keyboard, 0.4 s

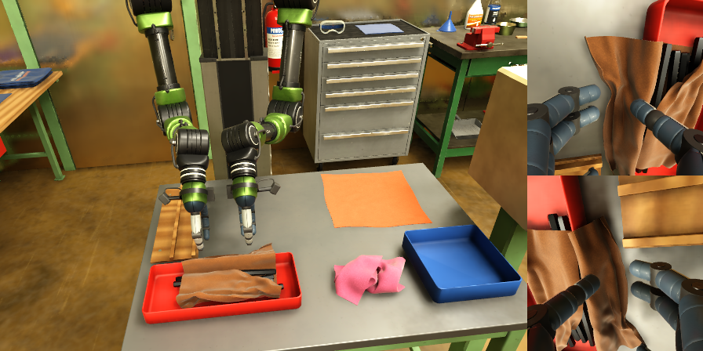R -179 643 719, 3 98 -21, -7 21 97, 28, tips 0 -23 146, 12 22 147, -12 22 147. L -62 642 732, 3 98 -22, 7 -22 -97, 29, tips 0 23 145, 12 -22 146, -12 -22 147. Base. Camera 1560, -2 54 84, 100 4 0

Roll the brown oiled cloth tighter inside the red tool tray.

R> d2 r13 s9 i3 z3 thumb 0 -1 0 index 0 1 0 middle 0 1 0 L> d1 r13 s9 i3 z3 thumb 0 1 0 index 0 -2 0 middle 0 -1 0
